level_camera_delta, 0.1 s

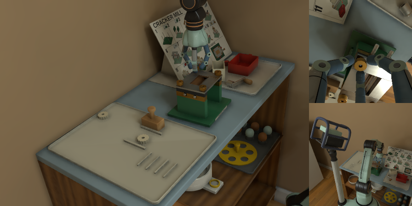R 103 572 1183, 0 100 -1, 76 -1 -64, 27, tips 0 -22 146, 19 11 146, -19 10 146. Base. Camera 713, -5 52 86, 100 9 0

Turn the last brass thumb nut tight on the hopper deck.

R500500500500500500497t500502500i498499500m501499500 B500500500
